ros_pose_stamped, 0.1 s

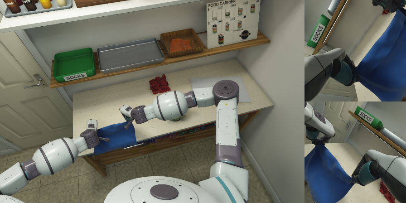R 670 47 1014, 12 5 -99, 90 42 13, 0, tips 18 47 155, 27 59 153, 6 60 154. L 658 294 974, 17 33 -93, -98 14 -13, 0, tips 22 -46 154, 32 -63 155, 6 -59 153. Base. Camera 49 21 2036, 56 -14 -81, -27 -96 -2
right_pose: {position: {x: 0.6702, y: 0.0466, z: 1.0135}, orientation: {x: 0.535, y: 0.843, z: 0.053, w: 0.036}}
right_gripper: {position: 0.0000}
right_thumb: {thumb_x: 0.0183, thumb_y: 0.0466, thumb_z: 0.1547}
right_index: {index_x: 0.0269, index_y: 0.0589, index_z: 0.1533}
right_middle: {middle_x: 0.0061, middle_y: 0.0603, middle_z: 0.1537}
left_pose: {position: {x: 0.6584, y: 0.2939, z: 0.9743}, orientation: {x: -0.653, y: 0.734, z: 0.065, w: 0.176}}
left_gripper: {position: 0.0000}
left_thumb: {thumb_x: 0.0221, thumb_y: -0.0455, thumb_z: 0.1538}
left_index: {index_x: 0.0316, index_y: -0.0628, index_z: 0.1551}
left_middle: {middle_x: 0.0062, middle_y: -0.0591, middle_z: 0.1534}
base: {forward: 0.0000, left: 0.0000, turn_left: 0.000}

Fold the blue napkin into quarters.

right_pose: {position: {x: 0.6876, y: 0.0468, z: 1.0002}, orientation: {x: 0.534, y: 0.841, z: 0.071, w: 0.046}}
right_gripper: {position: 0.0006}
right_thumb: {thumb_x: 0.0241, thumb_y: 0.0810, thumb_z: 0.1412}
right_index: {index_x: 0.0288, index_y: 0.0440, index_z: 0.1463}
right_middle: {middle_x: 0.0068, middle_y: 0.0528, middle_z: 0.1495}
left_pose: {position: {x: 0.6723, y: 0.2945, z: 0.9665}, orientation: {x: -0.651, y: 0.735, z: 0.052, w: 0.184}}
left_thumb: {thumb_x: 0.0247, thumb_y: -0.0734, thumb_z: 0.1430}
left_index: {index_x: 0.0283, index_y: -0.0428, index_z: 0.1463}
left_middle: {middle_x: 0.0064, middle_y: -0.0536, middle_z: 0.1501}
base: {forward: 0.0001, left: -0.0002, turn_left: 0.000}
